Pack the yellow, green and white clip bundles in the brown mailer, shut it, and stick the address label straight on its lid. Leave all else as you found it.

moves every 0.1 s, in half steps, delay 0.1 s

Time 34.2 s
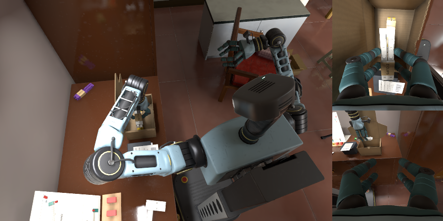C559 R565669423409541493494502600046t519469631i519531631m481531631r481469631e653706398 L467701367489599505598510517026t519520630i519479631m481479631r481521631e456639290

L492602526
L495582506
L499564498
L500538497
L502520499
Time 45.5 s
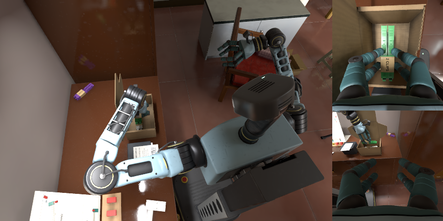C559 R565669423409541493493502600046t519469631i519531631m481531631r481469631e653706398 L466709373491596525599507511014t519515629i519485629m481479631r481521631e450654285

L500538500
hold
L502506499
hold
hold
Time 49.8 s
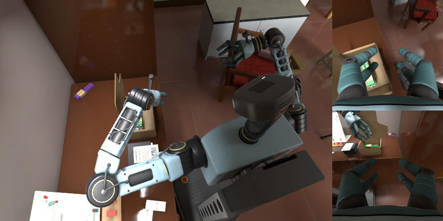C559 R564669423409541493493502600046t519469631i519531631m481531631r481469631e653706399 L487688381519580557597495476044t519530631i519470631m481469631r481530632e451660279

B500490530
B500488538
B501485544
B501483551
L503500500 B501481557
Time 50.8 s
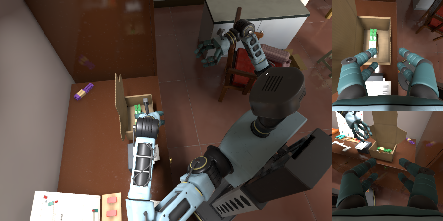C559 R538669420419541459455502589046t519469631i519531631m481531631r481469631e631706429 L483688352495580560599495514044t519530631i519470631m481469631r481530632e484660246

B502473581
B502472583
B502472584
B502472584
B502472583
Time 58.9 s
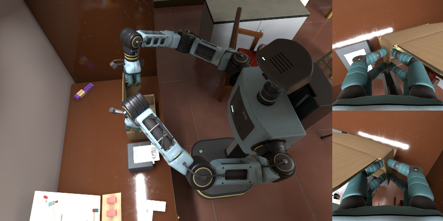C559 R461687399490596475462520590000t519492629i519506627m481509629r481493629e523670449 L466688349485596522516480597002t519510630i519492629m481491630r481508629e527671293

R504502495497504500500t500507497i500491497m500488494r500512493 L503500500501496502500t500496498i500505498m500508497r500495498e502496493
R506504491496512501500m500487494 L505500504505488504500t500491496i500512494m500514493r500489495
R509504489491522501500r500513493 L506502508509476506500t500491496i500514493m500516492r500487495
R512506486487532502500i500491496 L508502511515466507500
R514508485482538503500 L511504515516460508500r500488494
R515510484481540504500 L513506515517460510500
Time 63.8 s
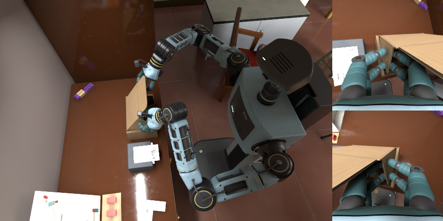C559 R470695398449579465473524593004t519489630i519509628m481511629r481490629e543680472 L476696352444579523506477597004t519510629i519490629m481489630r481510629e531692280

Rt500467501i500538503m500534501r500465502
Rt500472501i500530502m500529501r500470501 Lt500503501i500497501m500497501r500503501
Rt500483500 Lt500504501i500496502m500496501r500504502
Li500495502r500505502
Ri500503500 Lt500503501m500497501
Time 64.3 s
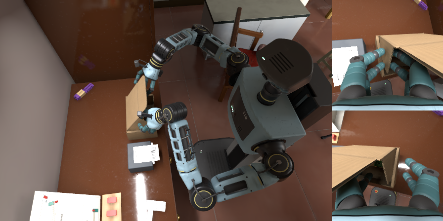C559 R470695398449579465473524593076t519453632i519546631m481545631r481455631e543680472 L475696352444579523506477597012t519515630i519486630m481486630r481513630e531692280

hold
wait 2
R514486502502498499500 L512484496r500501500
R531464509503496498500 L530460493
R535452531 L546446479497502500500
R523458565509498499500 L555450457490504500500
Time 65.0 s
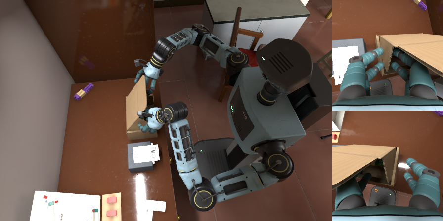C559 R471694398450579465472524593079t519452631i519547631m481547631r481453631e544679472 L476695352444579523506477597017t519517631i519484631m481484631r481516631e531692280

R490470584512498496500 L560456456480510500500
R447476580514498492500 L563456481472518498500e495444489
R412478559512498486500 L564452513468524496500e488412507
R390480533510498480500 L561446537465528496500
R387486501504496475500 L555442549465530496500e491378539
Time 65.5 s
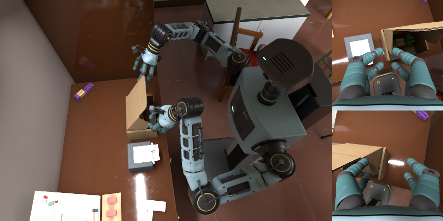C559 R470686412453583469471518594079t519452631i519547631m481547631r481453631e544676473 L488684347445581518513488598017t519517631i519484631m481484631r481517631e530683277

R391494466499494471500m500501500 L548436556463532497500e499372546
R408506436490494470500 L535434558466532500500e509368550
R431522409484492472500 L519432560467532502500e518378559
R456536396478490474500 L498436561467530502500e525390566
R477548390475488479500 L476440562468530504500e533398572
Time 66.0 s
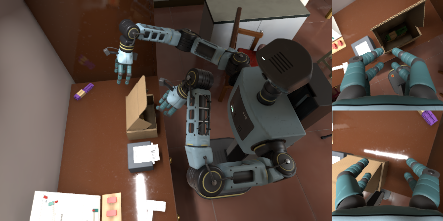C559 R446686407474590465471528592079t519452631i519547631m481548631r481453631e524672451 L497671359449586506536515592017t519517631i519484631m481484631r481517631e530657287

R492556390473488480500 L457446563466530505500e534418584
R500560388471488481500 L443450564468530506500e531442594
R504556393473488483500 L439458559471528508500
R504552403475488483500 L440468551476526508500
R505540425482490489500 L454480536481520509500
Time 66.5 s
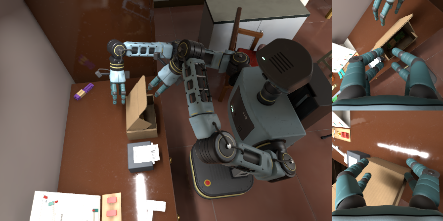C559 R444696386491585448470547583079t519452631i519547631m481548631r481453631e517675436 L490661371448585497552535578017t519517631i519484631m481484631r481517631e537641306

R504522455490494493500 L473490520
R505508479
hold
hold
hold
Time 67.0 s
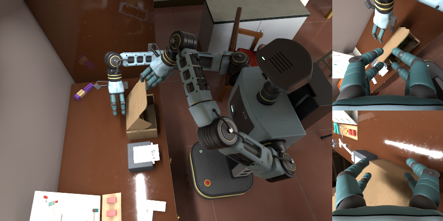C559 R444702374500580440469557576079t519452631i519547631m481548631r481453631e516677429 L482657377444583494559544568017t519517631i519484631m481484631r481517631e539640314

hold
L503498498
L504498495
hold
L504498495
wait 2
R509502496 L500504497t500495500i500504500m500505500r500496500
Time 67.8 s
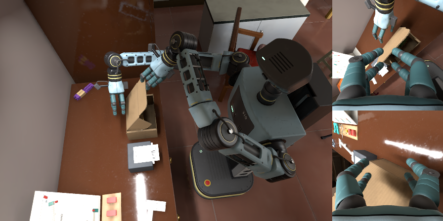C559 R444702374500580440469557576079t519452631i519547631m481548631r481453631e516677429 L482657377444583494559544568017t519517631i519484631m481484631r481517631e539640314

R512506493500498497500 L498510497
R516510491500496497500 L495514496t500495500m500505500r500496500
R513512491500496497500 L495516496t500495500i500504500m500505500r500496500
R513510491 L495516496t500495500i500504500m500505500r500496500
R512508493499496498500 L493514498t500495500m500505500r500496500
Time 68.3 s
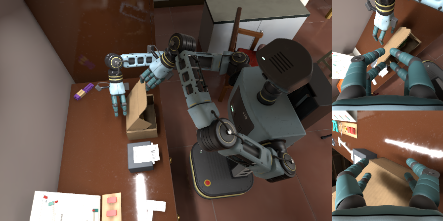C559 R445703374501580440469557576079t519452631i519547631m481548631r481453631e516679429 L482659377444583494558544568008t519512631i519487631m481488631r481513631e538641313

R512508493 L493512498t500495500i500504500m500505500r500496500
R512508493500496497500 L493512498i500504500m500504500r500496500
R511506495 L495512496i500504500r500496500
R510504493 L495512496i500504500r500495500
R506502495 L496512495t500496498i500505498m500506497r500495498
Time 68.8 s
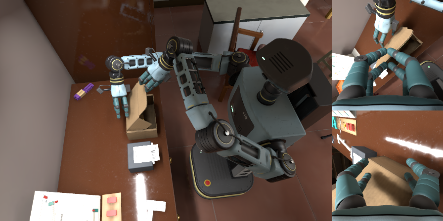C559 R447705372504580440468558575079t519452631i519547631m481548631r481453631e516680430 L480662377444583494559544568000t519506631i519491631m481494631r481508631e537642313

L500512497t500495498
L507520500r500495497
R504502499500498500500m500499500 L518528501i500505498
R506502498501496502500 L527536503
R506502498500496503500m500497500 L532540504i500505498r500495498
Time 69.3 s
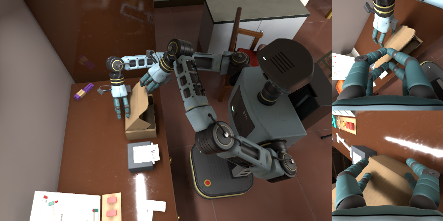C559 R448706372504580440467558575079t519452631i519547631m481550631r481453631e516680429 L481665377444583494558545568000t519504631i519492631m481497629r481509631e536643312

R505502496500496503500 L532544504
R505502496498496501500m500496500 L531546505t500497499e493512483
R505502496498496501500 L527546503m500501501e494510485
R506502498500496503500m500495501 L524544502i500504498
R508502497500496503500m500495501 L520544500t500497498r500493497
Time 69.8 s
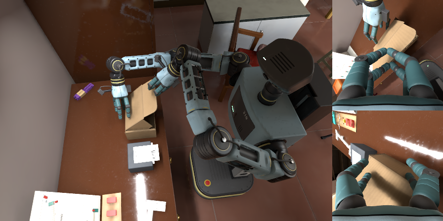C559 R448706372505580440462557573079t519452631i519547631m481550630r481453631e516681429 L488672377444583494558545568000t519505631i519492631m481500627r481511632e535645309

R508504497500496503500m500494501 L516544501501500502500m500498502r500493497
R506504495498496504500 L510544500500500507500r500493497
R506506495498494504500m500493501 L506542501499500513500m500497502
R506506495498494504500m500492501 L503540500500500517500r500493497
R506506495 L502536499500500520500
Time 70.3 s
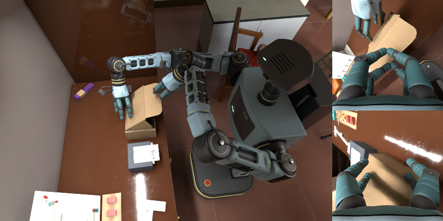C559 R449706372504580440457555571079t519452631i519547631m481551630r481453631e516681431 L492680378442581493557547568000t519505631i519492631m481501627r481512632e533647307

R508502497498498501500 L502526499t500498499m500497502
R508502497m500493501
Lm500496502
Rm500494501 Lr500494497
hold
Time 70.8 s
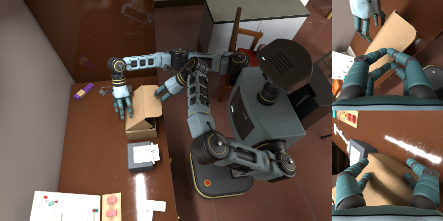C559 R449706372504580440454555570079t519452631i519547631m481548631r481451631e516682431 L492685378435576493553551568000t519505631i519492631m481501627r481512632e533649306

Rm500495501 Li500503498r500494498
Rr500502500 L500512497499502506500m500496502
L500530497498502511500
R506502495500498500500 L499548498499502516500
R506504495500496503500 L495556496r500495498
R508504494501494504500m500496501 L489554495500500507500e492518499
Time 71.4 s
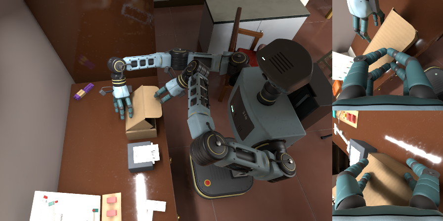C559 R450706371504580440454555570079t519452631i519547631m481547631r481451631e516682431 L492687378433574492551554567000t519505631i519492630m481500626r481512632e532650306

R509506496499494506500r500503501 L485548496501500504500e493516498
R509506496499492506500m500498500r500504501 L482542496501500504500
Rm500499500r500505501 L480538497
R508506497501492504500 L482534496500500503500t500495498i500508497m500504498r500491496
R508508497500492507500m500501500r500506501 L485530496i500508497m500506498r500490496
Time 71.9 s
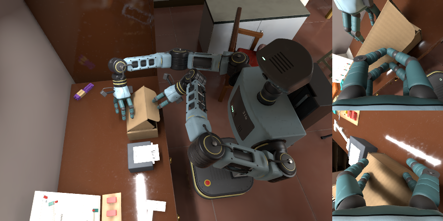C559 R451707371505580440450554568079t519452631i519547631m481545632r481449631e517683432 L489698378429570493548556567000t519505630i519492630m481496629r481510631e531653306

R508510497500490507500r500506501 L489530498500500500500t500493497i500509497m500508497r500489496
R509512496500490510500m500502500r500507501 L496528498t500492496i500510496m500509496r500489495
R509512496500488510500m500502499 L500528497500500497500t500491496i500511495m500511495r500487494
R509514496501490509500m500502499r500508501 L505528496t500490496i500512495m500512495r500486494
R509512496502490506500m500502499 L505522496t500489495i500513494m500513494r500484493
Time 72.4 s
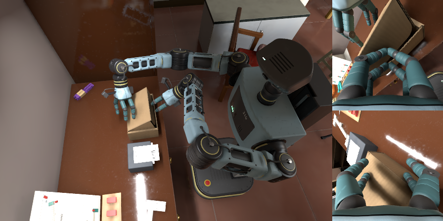C559 R452708370505579439443552564079t519452631i519547631m481546632r481449631e517684433 L488704378429570493549556567000t519505631i519494629m481497629r481508631e530656306

R506510495502494506500r500509501 L503514498t500491496i500509496m500510496r500488495
Rr500510501 Lt500497499i500501500m500502500r500496499
Li500500499m500501499r500497498
Li500500499
Rr500511501
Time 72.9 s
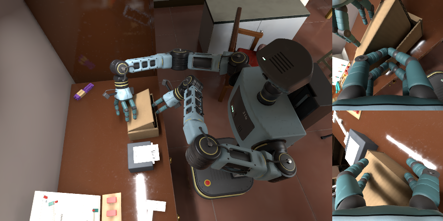C559 R452709370505579439440551562079t519452631i519547631m481548631r481450631e517685434 L488708378430571493549556566000t519506631i519495630m481496630r481509631e529658306

Lt500497498m500502499
R503506498502496503500 L504498495t500498498
R505504494502488506500r500512501 L525496487497502502500t500502499i500496501m500498500r500500499
R507504490501478509500 L544494473491504504500t500509500i500490502m500490501r500506500e504482485
R507504490500478510500r500512500 L548498450481510509500t500513500i500486502m500486501r500510500e506474471
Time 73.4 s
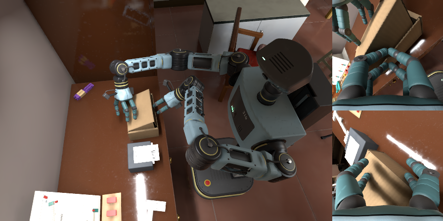C559 R453709370506579439438550560079t519452631i519547631m481548631r481451631e517685433 L490707377429570493549557566000t519508631i519493629m481495630r481509630e529658306

R507506492501484509500 L537504429472516513500t500511501r500509501e507472458
R506510495501490509500 L525508412466520518500i500494501e508472447
R506512495501492509500r500507500 L519510407461522518500t500501500e510470443
R505516496500492507500 L517512404460524519500
R505516496500492507500r500505501 L515512405460522519500t500499500i500501500m500500501r500499500
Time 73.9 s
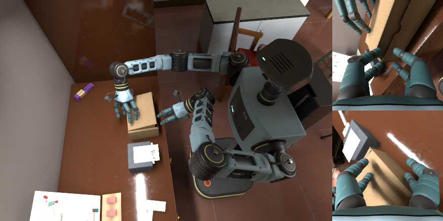C559 R454711368508580440429547553079t519452631i519547631m481548631r481456631e517685432 L497708361421560489550574545022t519519631i519481631m481482631r481518631e531652297

R506518498r500504501 L515512405460522519500t500499500r500499500
R506518498501496504500r500503501 L515512402461522518500e521472447
R504518499r500501501 L513514396463522517500i500501500m500501500e526470441
R503516498500498503500 L510518389465520516500t500499500i500501500e529472434
Rr500502501 L505520392475514510500e531482430
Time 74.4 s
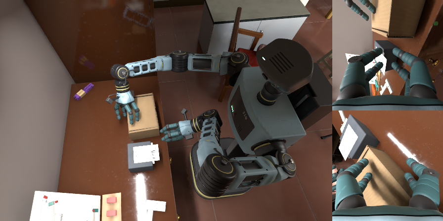C559 R454713368509580440427546550079t519452631i519547631m481548631r481453631e517687433 L499711341411545489543589515020t519518631i519482631m481482631r481517631e535646286

L499522404486506505500i500501500e529492432
Rr500505501 L498516437
R502508499502500503500 L498508467
Rr500507501
Rr500508501
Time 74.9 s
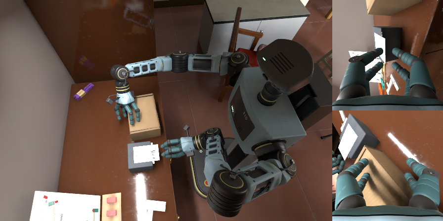C559 R454714368509579440426546549079t519452631i519547631m481548631r481449631e517687433 L499714326409541489540591505018t519517631i519483631m481482631r481517631e540644274

Rr500509501
Rr500510501
hold
Rr500511501
Rr500511501 L498500501
Rr500512501
hold
Rr500512501
Rr500513501 L501500502
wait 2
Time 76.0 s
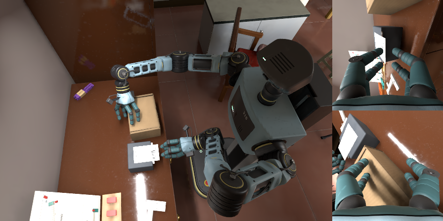C559 R454714368509579440426546550079t519452631i519547631m481548631r481450631e517687433 L498714326409541489541591505018t519517631i519483631m481482631r481517631e540644274

R492478499505504504500r500514502 L483502497
R484452499511512505500 L465504496
R484438499518520504500r500513501 L458504493
R491442501524528502500r500499500 L464500494
R500454503524528502500r500492499 L479498495
R502468503520524503500r500490499 Le503496500
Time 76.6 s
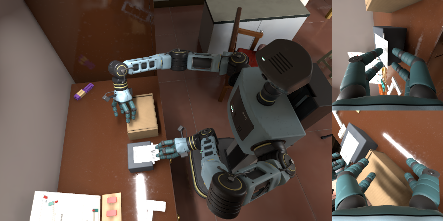C559 R452706368503584446431541560079t519452631i519547631m481548631r481463632e516682431 L492715326410541489541591505018t519517631i519483631m481482631r481517631e540645272

R502482503511516502500r500492499
hold
hold
hold
hold
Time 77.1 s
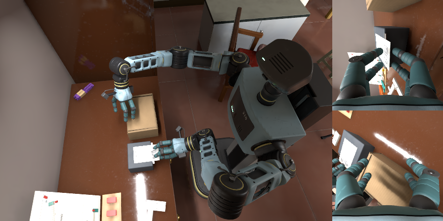C559 R451702369496589454438534571079t519452631i519547631m481548631r481453631e516678431 L491715325409541489541591505018t519517631i519483631m481482631r481517631e540644272

hold
hold
R504500502 L504500502
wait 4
Rt500511500i500489500m500487500r500512500 Lt500495500i500505500m500505500r500495500
hold
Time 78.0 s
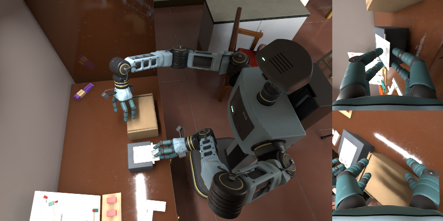C559 R452703369496589454438534571079t519452631i519547631m481548631r481452631e516679432 L491715326409541489541591505018t519517631i519483631m481482631r481517631e540644273

Rt500511500i500489500m500487500r500512500 Lt500495500i500505500m500505500r500495500
Rt500511500i500489500m500488500r500512500 Lt500495500i500505500m500505500r500495500
Rt500512500i500488500m500488500r500512500 Lt500495500i500505500m500505500r500495500
Rt500502500i500498500m500498500r500502500 Lt500495500i500505500m500505500r500495500
Rt500505499i500492499m500492499r500508499 Lt500495500i500505500m500505500r500495500
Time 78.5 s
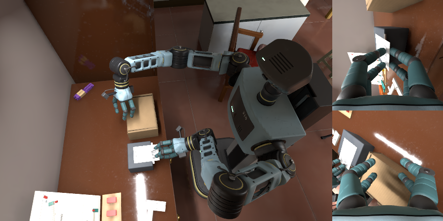C559 R452703369496589454438534571047t519469631i519532632m481531631r481468631e516679432 L491715326409541489541591505004t519510631i519490631m481489631r481511631e540644273

Rt500504500m500496500r500504500 Lt500496500i500505500m500505500r500495500
Rt500506499i500493499m500494499r500507499 Lt500497498i500505497m500505497r500495497
Rt500509498i500488497m500489498r500512497 Lt500493496i500511494m500511494r500490494
Rt500502499i500496499m500497499r500504499 Lt500490494i500516491m500516491r500485491
Rt500499501i500501501m500501501r500498501
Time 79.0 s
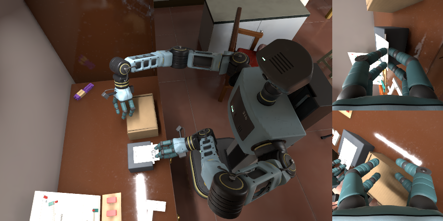C559 R452703369496589454438534571031t519476630i519524630m481524630r481477630e516679432 L491715326409541489540591505000t519507631i519492631m481492631r481507631e540644273

R504496499504504499500 L503494500r500486493
R506490501510510500500i500504501 L504488499
R507484500516518501500t500499500 L504474499
R510480500520524500500m500501500 L504460499
R511476502523530501500 L506440501
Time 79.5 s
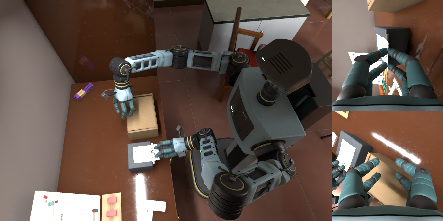C559 R452702369494591458442531575033t519475631i519524631m481524631r481475631e516677431 L491713326409541489541591505000t519505630i519493630m481493630r481505630e541644272

R514474502526532501500 L507426500r500488494e538462477
R511474502527534503500 L503416500e545458477
R511476502528534502500 L500414500e547462476
R510476503527534500500 L500428500e537472480
R510476503526532501500
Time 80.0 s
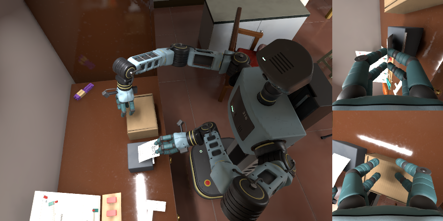C559 R453697370486596477461516591034t519475631i519525631m481525631r481475631e516672429 L491699326410541489541591505000t519505630i519493630m481493630r481505630e549636267

R508480501523528501500 L503480500
R507484500518522501500
R506488501513516501500
hold
R504496502503504500500
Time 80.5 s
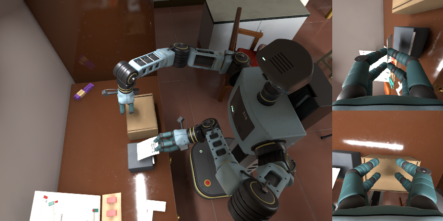C559 R454693371483598495479501598034t519475631i519525631m481525631r481475631e515666423 L491693326409541489541591505000t519505630i519493630m481493630r481505630e552634266

hold
hold
Lt500493497
hold
L496498515
L489498545
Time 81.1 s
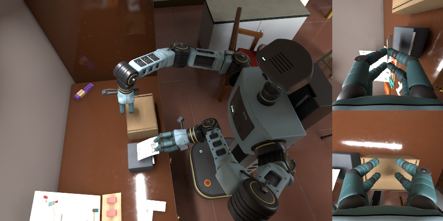C559 R455693371483598497481500598034t519475631i519525631m481525631r481475631e515666423 L491693326409541489541591505000t519505630i519494630m481493630r481505630e552634266

L479498580
L473498609e448500605
L469498624499498498500e450504618
L468498630e456510623
L468496630e464518620
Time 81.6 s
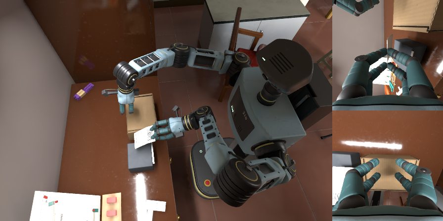C559 R454693371483598497481500598034t519475631i519525631m481525631r481475631e515666423 L486693341410541488541591505000t519505630i519494630m481493630r481505630e544634281

L468496630e472526617
L470498626503500500500e480530611
L472500617e485534605
L478508595502500499500e491534586
L486520562
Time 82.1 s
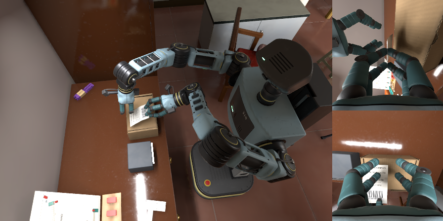C559 R455693371483598497481500598034t519475631i519525631m481525631r481475631e515666423 L479693368410542486542591506000t519505630i519494630m481493630r481505630e538639306

R504512499501502502500 L496530532502502496500
R507536502500504503500 L507534512501502492500
R508556507499508506500 L512536503502502486500
R509566509499508506500 L516538501503500483500
R509560509 L514540499503500480500
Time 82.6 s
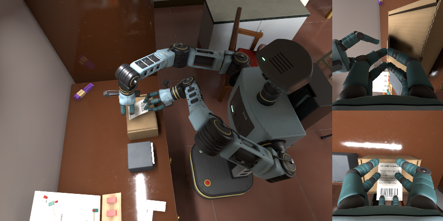C559 R455698372481598497483500598034t519475631i519525631m481525631r481475631e515669425 L478699376412546487546589507000t519505630i519494630m481493630r481505630e536644314

R508550504 L514540499503500480500
R506538501 L509532499504500485500
R504530499 L506518498503500490500
R503520498
R503518498500500500500
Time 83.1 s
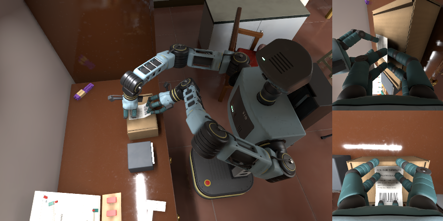C559 R456707373479598497485500599034t519475631i519525631m481525631r481475631e516674430 L480707376419557488556582509000t519505630i519494630m481493630r481505630e534648313

hold
R500516500
Rm500500501
hold
hold
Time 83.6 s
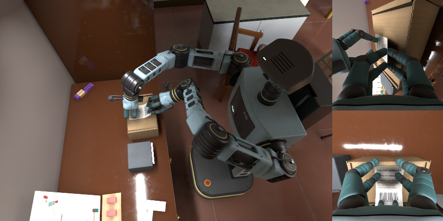C559 R456708373480598497485500599034t519475631i519525631m481525630r481475630e516674430 L480707376419557488557582509000t519505630i519494630m481493630r481505630e534648312

Rr500499501
Rm500501502 L499500498
L498500497
hold
Rr500499502
hold
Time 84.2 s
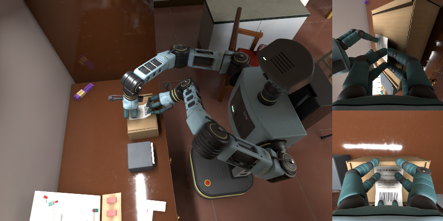C559 R456708373480598497485500599034t519475631i519525631m481524631r481475631e516674430 L480707376419557488557582509000t519505630i519494630m481493630r481505630e534648312

Rm500502502
hold
Lt500495498i500512494m500512494r500492496
L499498498t500498499i500504498m500504498r500497498
L499496498t500501500i500499500m500499500r500501500
Rm500503501 L499494498t500503500i500497500m500497500r500503500
L500494497t500505500i500495500m500495500r500505500e504492502
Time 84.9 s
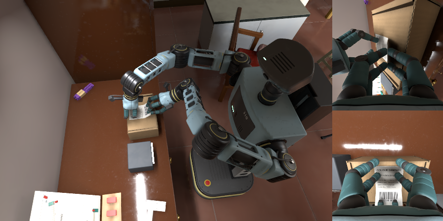C559 R456707373480598497485500599034t519475631i519525631m481524631r481475631e516674430 L480707376419557488557582509000t519506630i519493630m481493630r481506630e534648312

Lt500514500i500488500m500488500r500514500
L502496499t500515501r500515501
Lt500514501r500515501
L504498499t500509500r500511500
Rr500498500 L510500500
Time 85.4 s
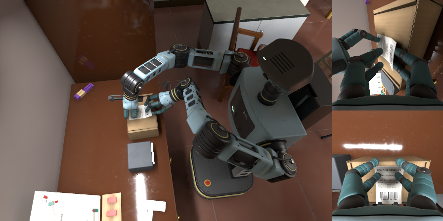C559 R456708373480598497485500599034t519475631i519525631m481525631r481476631e516674430 L480706376419557488556582509021t519519631i519483631m481483631r481519631e534647312

L513500501t500499499i500504499m500504499r500498499
R497518500 L517500503t500493499i500510497m500510497r500489498
Rm500503502r500498501 L520500503t500489498i500515495m500516495r500483496
Rr500498501 L525496504t500490497i500513495r500484495
Rm500504502 L526494506t500493498i500508497r500489496
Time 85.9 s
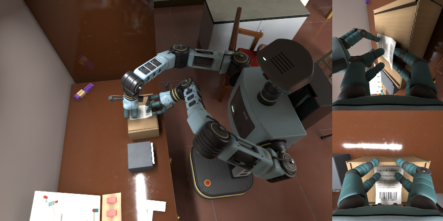C559 R457708373481598497485500599034t519475631i519525631m481524631r481475631e516674430 L481706376419557487556582509014t519518630i519488628m481488628r481516630e535647312

L522494504t500496500i500502501m500501501r500495499
Lt500498500i500497503m500497502r500499500
Rm500505502r500497502 Lt500499500i500496503m500495503
Rm500506502 Lt500499500i500496503r500499500
Li500497502m500497502r500499500
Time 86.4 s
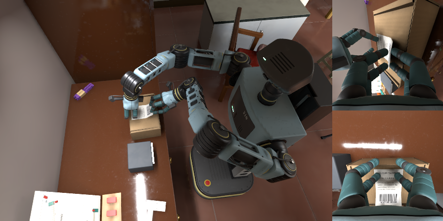C559 R457708373481598497485500599034t519475631i519525631m481523631r481475631e516674430 L483705376419557488556582509004t519514630i519494628m481494627r481512630e535646313

Rm500506503r500497502 Lt500500501i500497502m500497502r500499500
Lt500507501i500489502m500489502r500507500
Rm500507503
hold
Lr500503500
